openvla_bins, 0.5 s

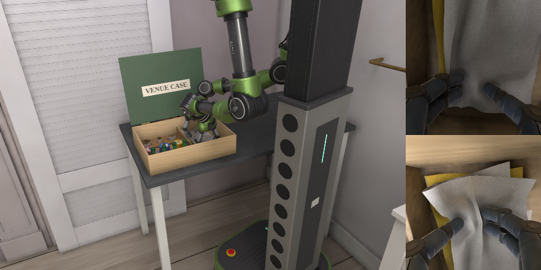R -43 -7 1497, 1 85 52, 91 -22 35, 25, tips 0 -21 146, 12 20 147, -12 22 147. L 20 53 1378, 3 87 48, 91 -22 35, 25, tips 0 21 145, 12 -20 147, -12 -21 147. Base. Camera 715, -4 -88 -46

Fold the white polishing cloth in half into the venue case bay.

128 128 128 128 128 128 0 128 145 120 128 114 122 128 113 123 128 128 128 128 128 128 0 128 110 120 128 142 122 128 142 122 128 128 128
